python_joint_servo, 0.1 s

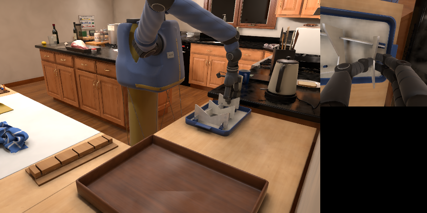R joints -51 140 48 122 -55 19 80, 653 -201 75, 0 13 -99, 4 99 13, 0, tips 0 -11 174, 15 10 176, -15 10 176. Torso joints 594. Base. Camera 1023 -1420 537, -53 76 -38, 82 57 1
arm.servo_j([-0.883, 2.440, 0.838, 2.131, -0.967, 0.332, 1.393])
arm.gripper.move(0.000)
arm.move_thumb(0.000, -0.011, 0.174)
arm.move_index(0.015, 0.010, 0.176)
arm.move_middle(-0.015, 0.010, 0.176)
torso.move(0.594)
base.move(0.000, 0.000, 0.000)

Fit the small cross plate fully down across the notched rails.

arm.servo_j([-0.895, 2.441, 0.831, 2.132, -0.957, 0.316, 1.393])
arm.move_thumb(0.000, 0.010, 0.163)
arm.move_index(0.015, -0.008, 0.168)
arm.move_middle(-0.015, -0.007, 0.168)
